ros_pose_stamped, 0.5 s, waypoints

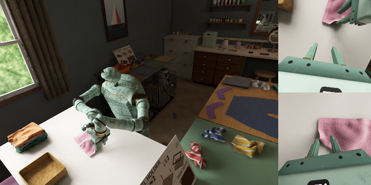R 584 143 47, 33 18 -93, 15 -98 -14, 36. L 632 273 146, 4 -22 -97, -100 3 -4, 47. Base. Camera 1053 935 920, -69 -54 -49, -59 81 -6
right_pose: {position: {x: 0.5840, y: 0.1435, z: 0.0467}, orientation: {x: -0.980, y: -0.060, z: -0.172, w: 0.083}}
right_gripper: {position: 0.0365}
left_pose: {position: {x: 0.6318, y: 0.2731, z: 0.1460}, orientation: {x: 0.690, y: -0.715, z: 0.093, w: 0.065}}
left_gripper: {position: 0.0471}
base: {forward: 0.0000, left: 0.0000, turn_left: 0.000}

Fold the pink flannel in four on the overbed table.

right_pose: {position: {x: 0.5833, y: 0.1396, z: 0.0722}, orientation: {x: -0.979, y: -0.093, z: -0.166, w: 0.067}}
left_pose: {position: {x: 0.6356, y: 0.2635, z: 0.1396}, orientation: {x: 0.684, y: -0.721, z: 0.090, w: 0.060}}
